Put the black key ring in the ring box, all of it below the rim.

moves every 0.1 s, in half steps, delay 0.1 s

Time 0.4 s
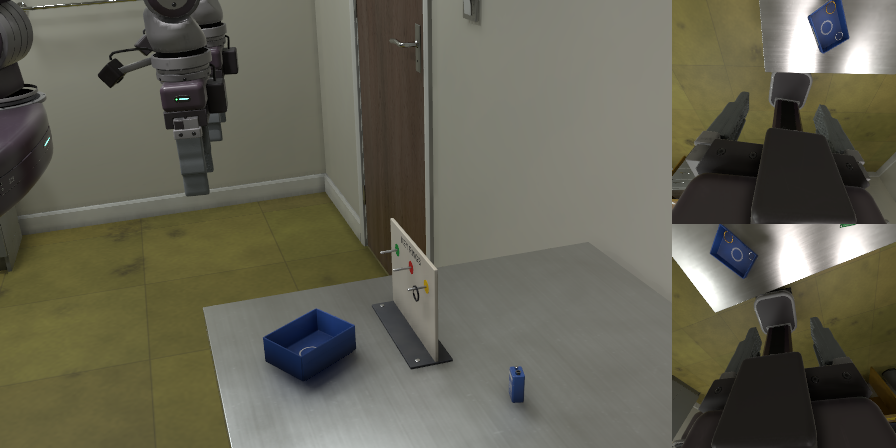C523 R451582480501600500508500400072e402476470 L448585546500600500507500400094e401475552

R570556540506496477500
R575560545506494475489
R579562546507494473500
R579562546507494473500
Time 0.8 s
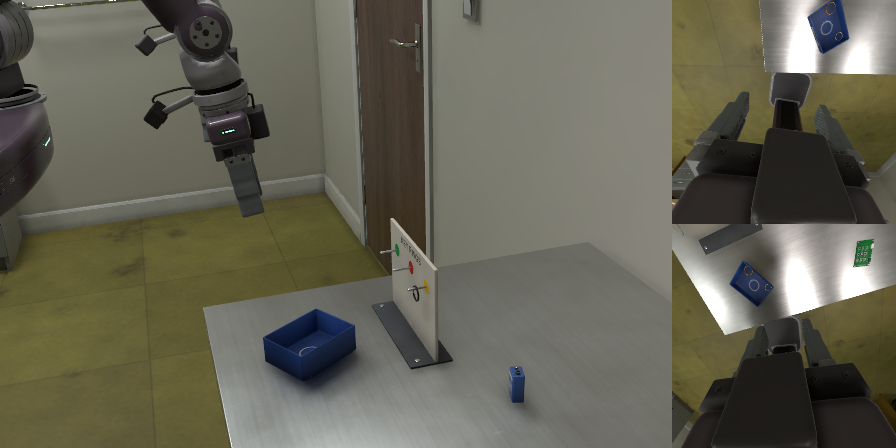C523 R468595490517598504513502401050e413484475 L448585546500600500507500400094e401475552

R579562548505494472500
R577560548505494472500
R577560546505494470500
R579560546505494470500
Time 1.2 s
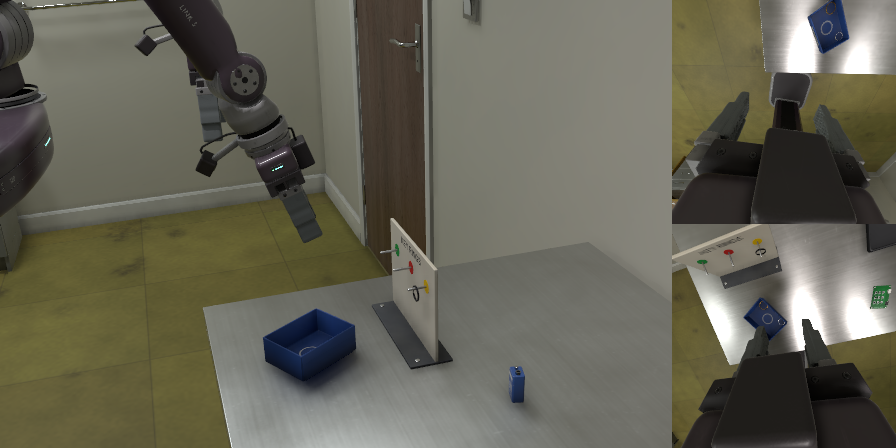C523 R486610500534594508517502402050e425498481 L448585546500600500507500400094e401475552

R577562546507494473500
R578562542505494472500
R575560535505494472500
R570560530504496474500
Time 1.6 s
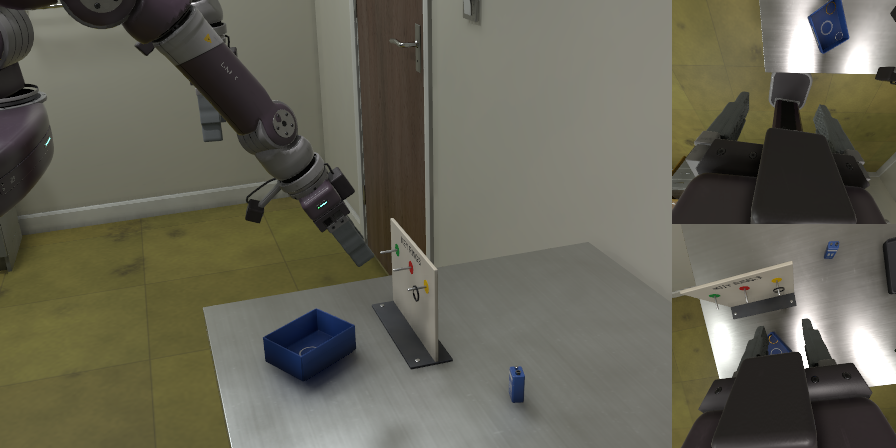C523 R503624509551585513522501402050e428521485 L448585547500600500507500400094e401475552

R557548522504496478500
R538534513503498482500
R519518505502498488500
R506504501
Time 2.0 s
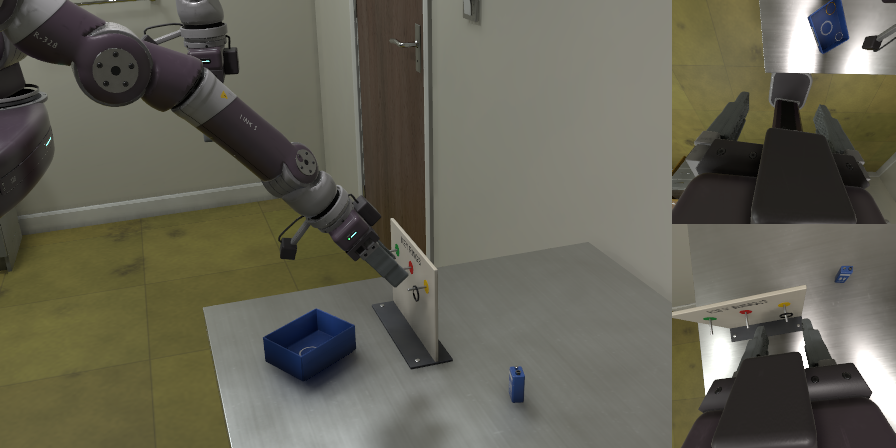C523 R514634514561578516524500403050e428544485 L448585547500600500507500400094e401475552

hold
hold
hold
hold
hold
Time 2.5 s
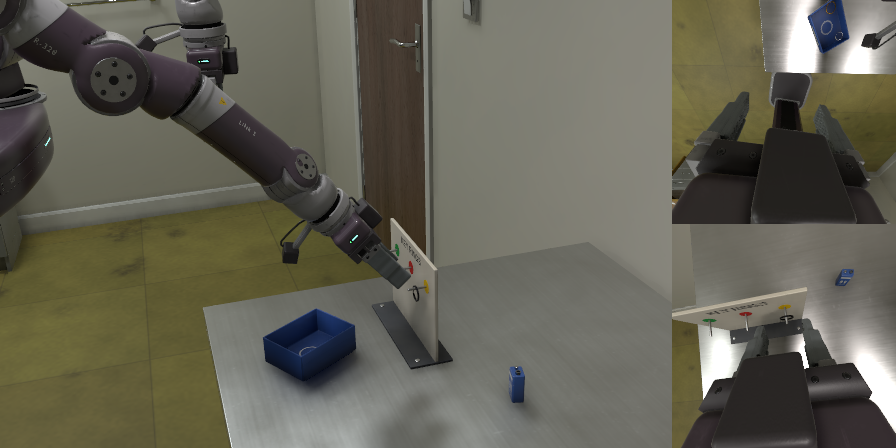C523 R514635514562577516525500403050e428547485 L448585547500600500507500400094e401475552

R496496499
hold
hold
R500500500
R506512499
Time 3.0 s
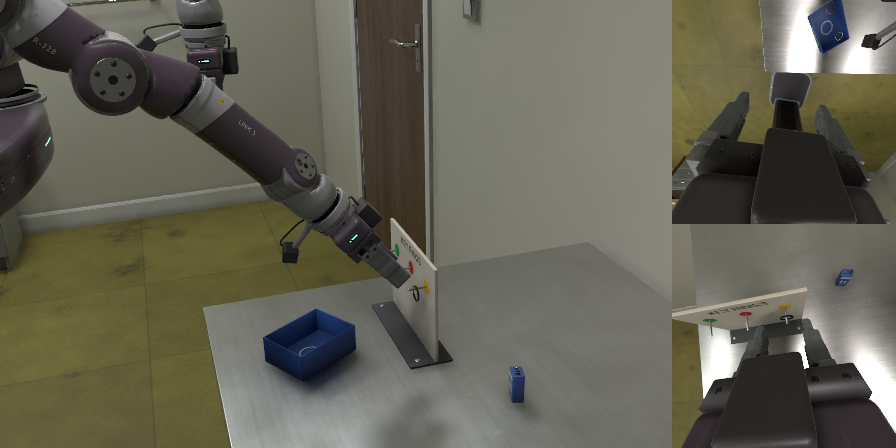C523 R514634514562577516525500403050e428546485 L448585547500600500507500400094e401475552

R514526500
R522538502
R526544502
R522536502
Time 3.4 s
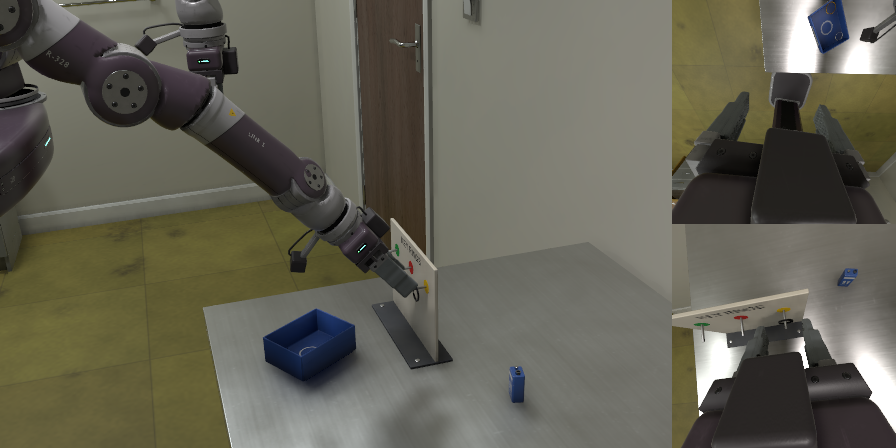C523 R518640514562577516525500403050e431552486 L448585547500600500507500400094e401475552

R514522502500500498460
R506508501500500498460
R502502500500500500460
R500498500500500500490
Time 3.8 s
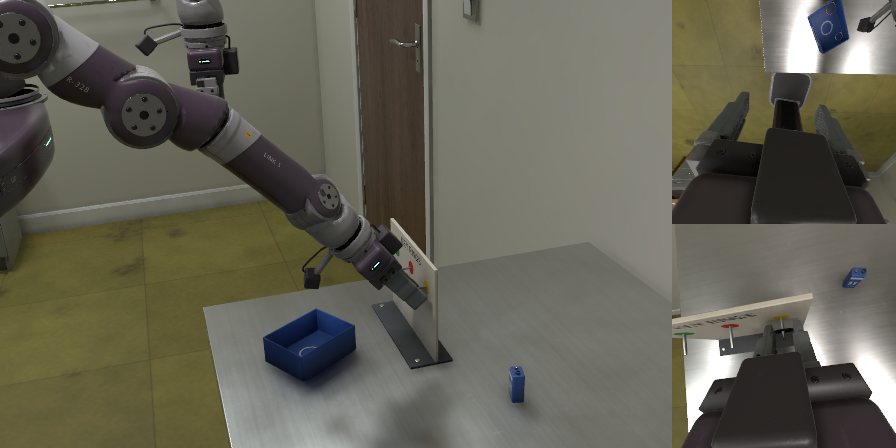C523 R521646515562577516525500403027e434558487 L448585547500600500507500400094e401475552

R498498500500500500490
R498498500500500500490
hold
hold
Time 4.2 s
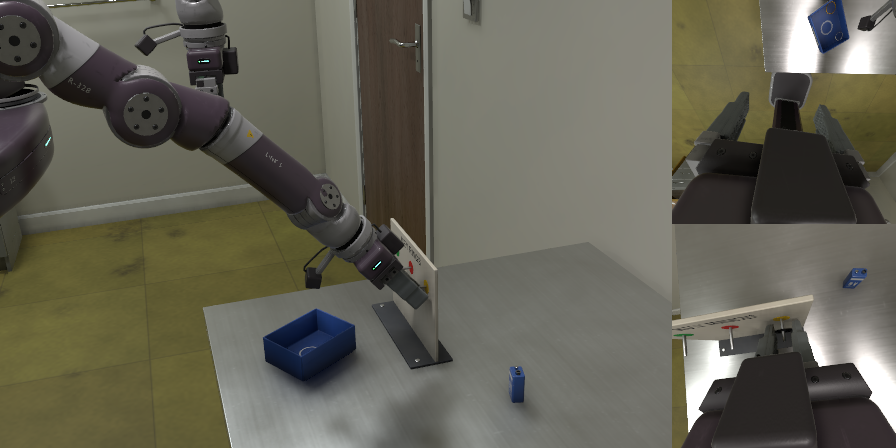C523 R522646515562577516525500403024e435558487 L448585547500600500507500400094e401475552

hold
hold
R496498499
hold
R496498499
hold
R496498499
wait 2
R494492499
R490488496
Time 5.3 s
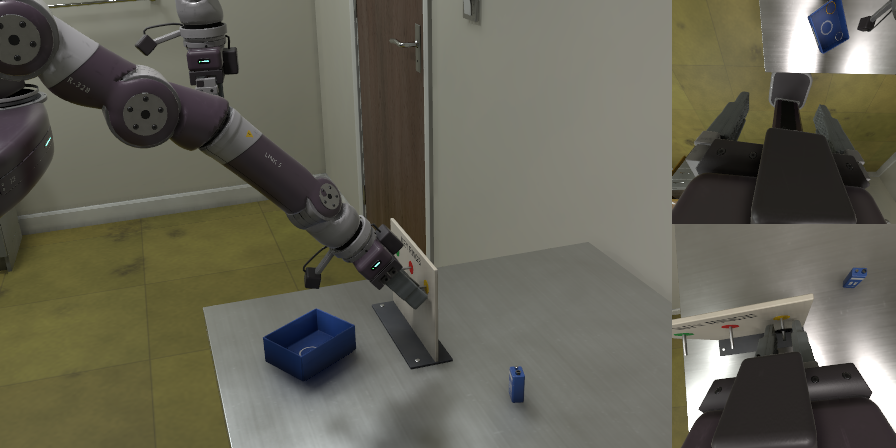C523 R522646515562577516525500403024e435557487 L448585547500600500507500400094e401475552

R481488495
R471494493
R461498491495496505500
R451502492488492512500
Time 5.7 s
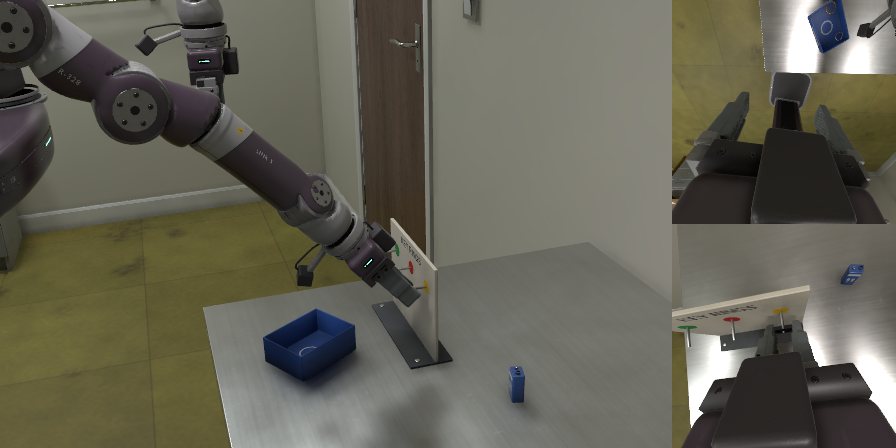C523 R518644514562577516525500403024e431556486 L448585547500600500507500400094e401475552

R446502495484486520500
R443502500482482525500
R440500504481480527500
R440500506481480527500
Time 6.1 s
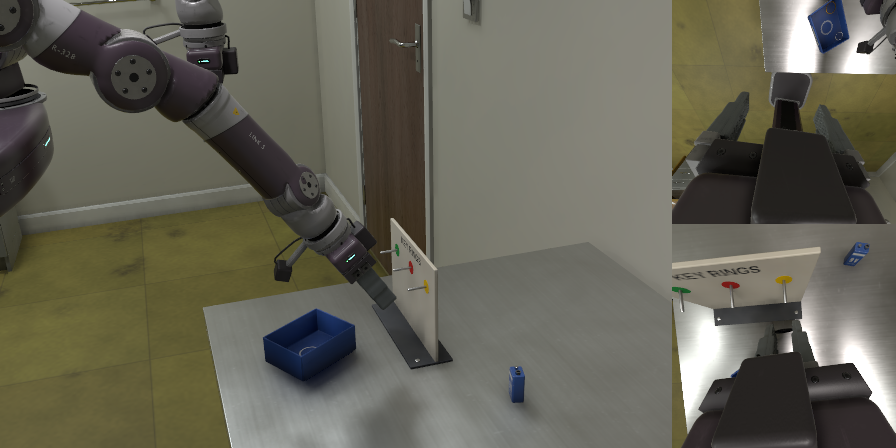C523 R508645513551585513534494406024e434544488 L448585546500600500507500400094e401475552

R438500506483480526500
R438500508485478526500
R438502508485478528500
R437506510487478530500
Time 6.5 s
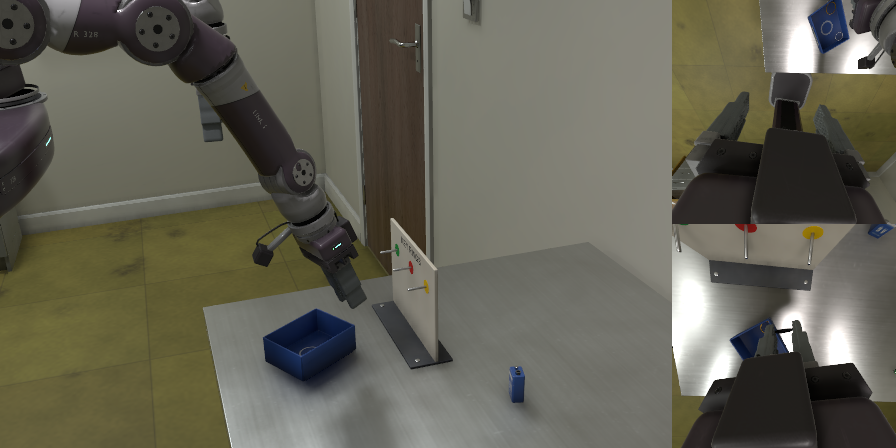C523 R496645514532594508550490414024e440533494 L448585547500600500507500400094e401475552

R441510512489478529500
R443516511489476529500
R450524508491478527500
R461530505494482521500
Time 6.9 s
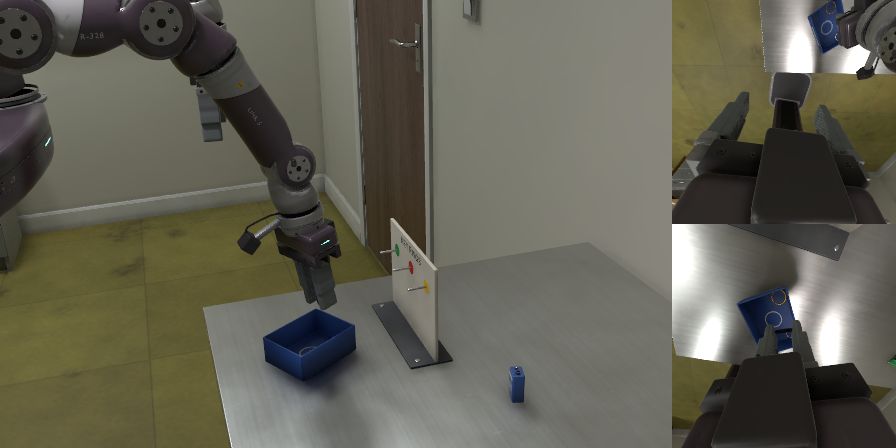C523 R483647517511599502565495424024e440534497 L448585547500600500507500400094e401475552

R477526502498490512500
R488520500
R496510499500500500500
hold
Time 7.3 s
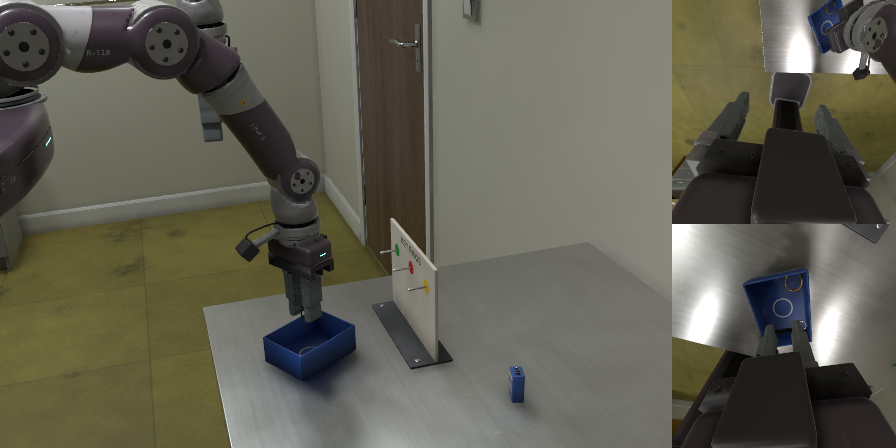C523 R478653517500600500571500430024e440540498 L448585547500600500507500400094e401475552

hold
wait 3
R500498498
hold
hold
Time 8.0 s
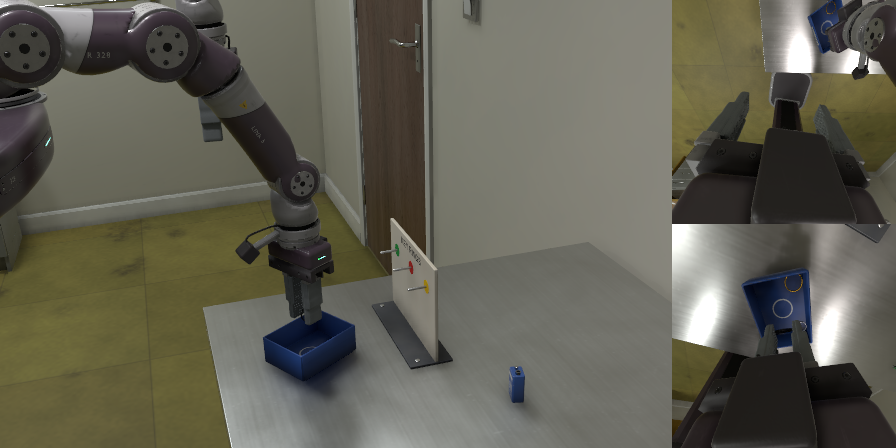C523 R478654517500600500571500430024e440540498 L448585547500600500507500400094e401475552

hold
R498510500
R498524500
R498540500500500500500
R498550500
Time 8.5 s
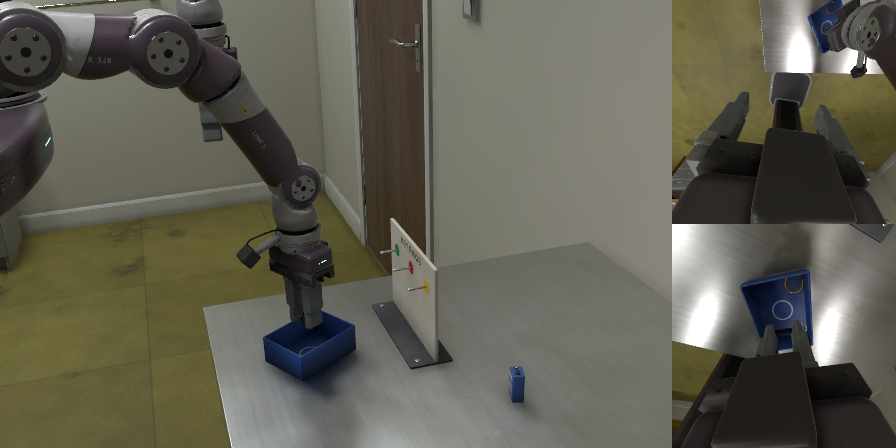C523 R478656517500600500571500430024e440543498 L448585547500600500507500400094e401475552

R496548499
R496540499
R498528500
R498518500
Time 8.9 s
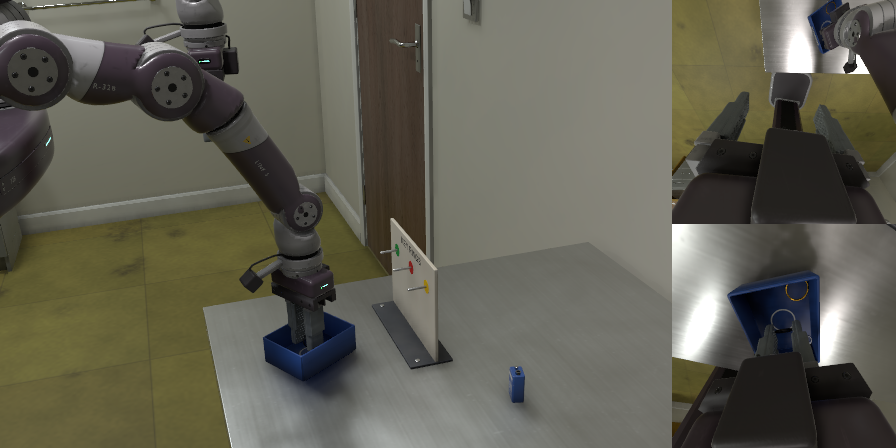C523 R478666518500600500571500430024e440554498 L448585547500600500507500400094e401475552

hold
R500500500
hold
hold
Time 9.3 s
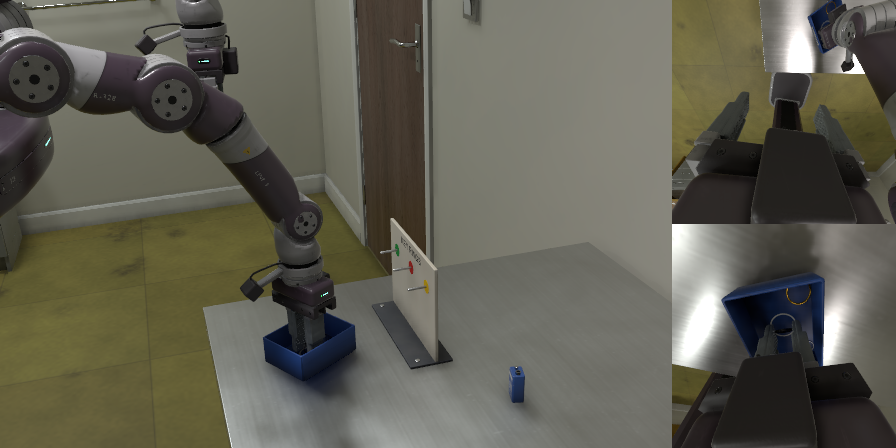C523 R478669518500600500571500430024e440557498 L448585547500600500507500400094e401475552

R498498498500500500513
hold
hold
hold
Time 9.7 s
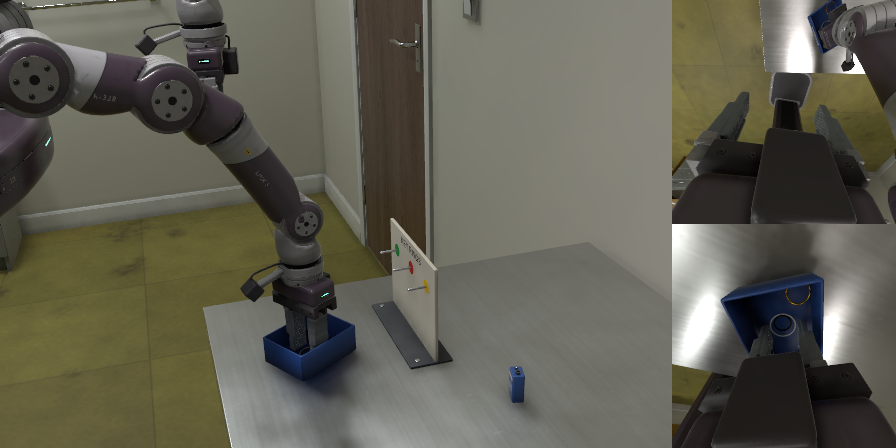C523 R478669518500600500571500430037e440557498 L448585547500600500507500400094e401475552

R496496499
R496486499
R498472500
R500450500
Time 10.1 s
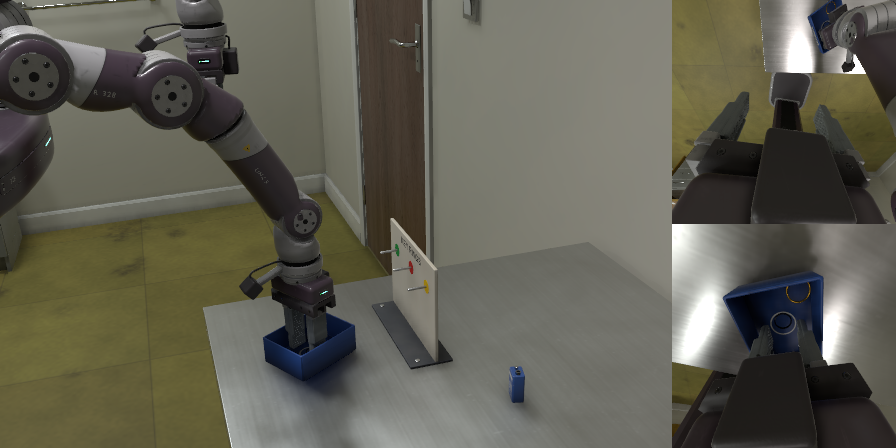C523 R478667518500600500571500430037e440555498 L448585547500600500507500400094e401475552

R498432500
R498416500
R498410498500500500540
R498414498500500502540
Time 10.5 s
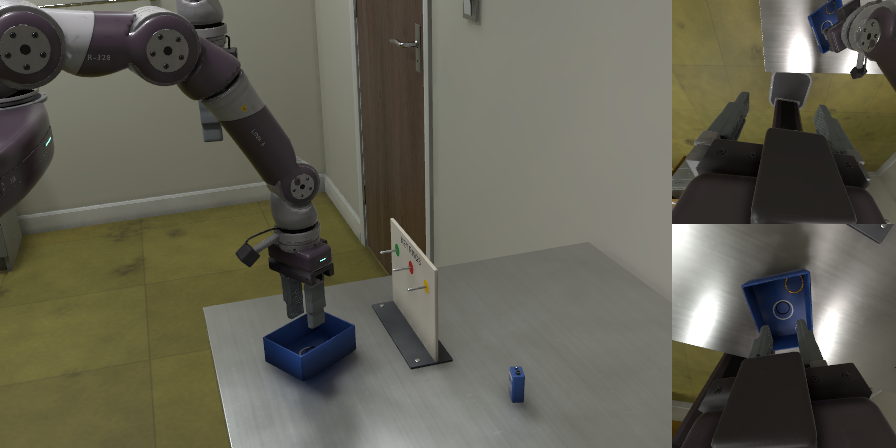C523 R478652518501600500571500430037e440541499 L448585547500600500507500400094e401475552

R498422500500500502540
R498440500500500502522
R498462500
R498482498
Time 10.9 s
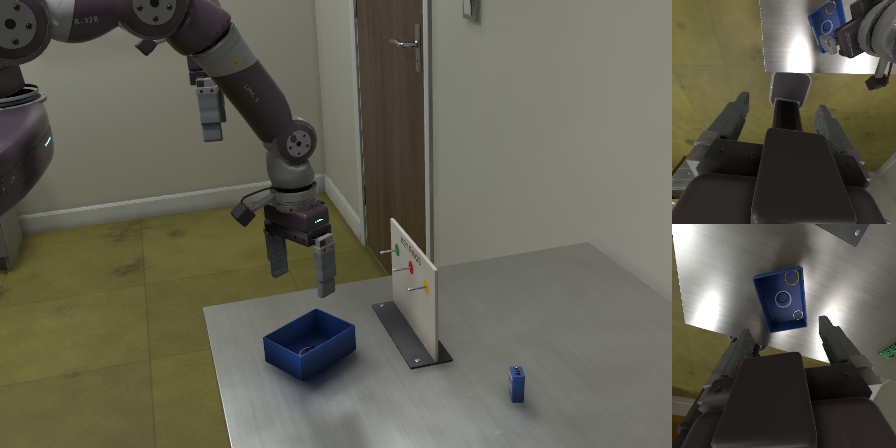C523 R478638518500600500571500430094e439527498 L448585547500600500507500400094e401475552

R498492498
hold
R498498500
hold
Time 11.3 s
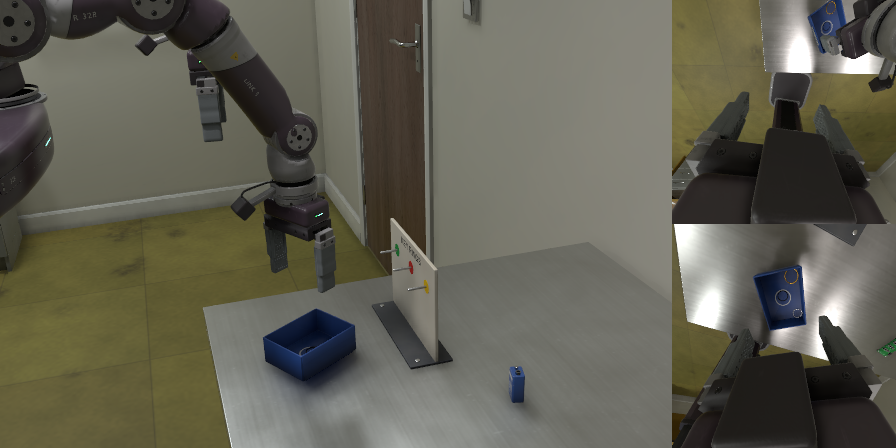C523 R478637517500600500571500430094e438525497 L448585547500600500507500400094e401475552

hold
hold
hold
hold
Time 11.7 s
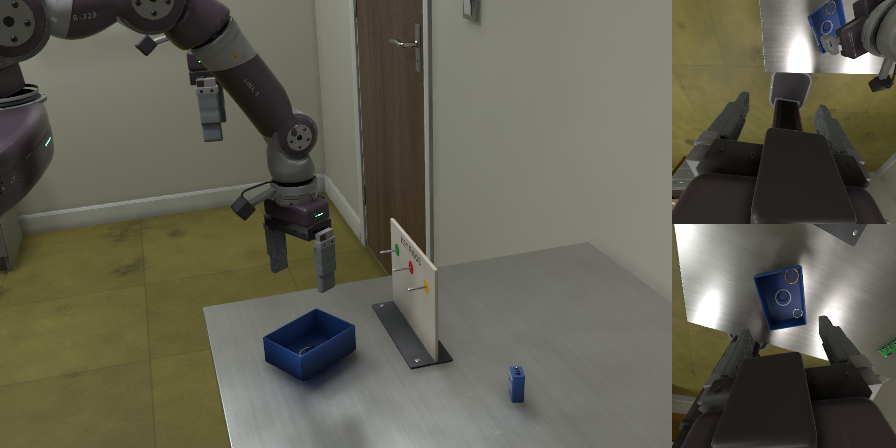C523 R478637518500600500571500430094e438525497 L448585547500600500507500400094e401475552

hold
hold
hold
hold
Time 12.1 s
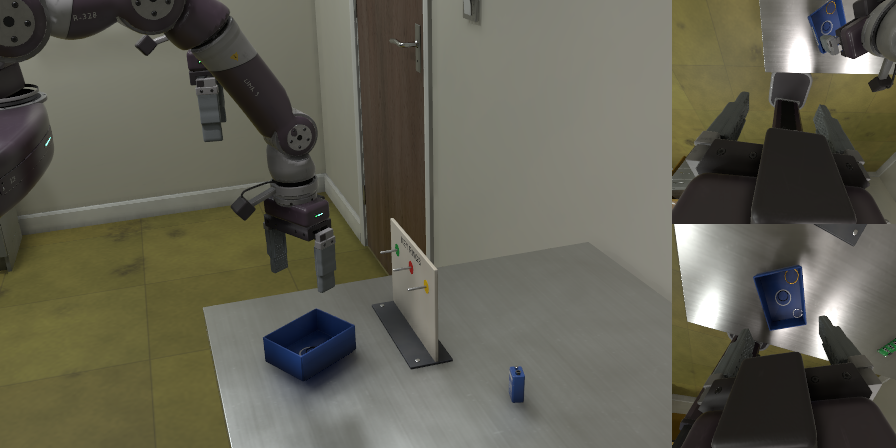C523 R478637518500600500571500430094e438525497 L448585547500600500507500400094e401475552

done
